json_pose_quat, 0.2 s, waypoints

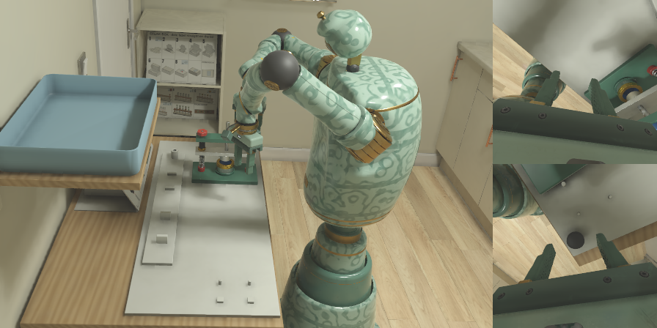R 331 -261 119, 0 0 -100, 97 -26 0, 68. L 360 53 143, -1 0 -100, 54 -84 0, 48. Base. Camera 474 1469 964, -7 -86 -50, -100 5 7
{"right": {"position": [0.331, -0.261, 0.119], "rotation": [0.000, -0.793, -0.610, 0.001], "gripper": 0.068}, "left": {"position": [0.360, 0.053, 0.143], "rotation": [0.001, 0.960, 0.281, -0.003], "gripper": 0.048}, "base": [0.000, 0.000, 0.000]}

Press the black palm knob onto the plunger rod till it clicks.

{"right": {"position": [0.318, -0.285, 0.099]}}
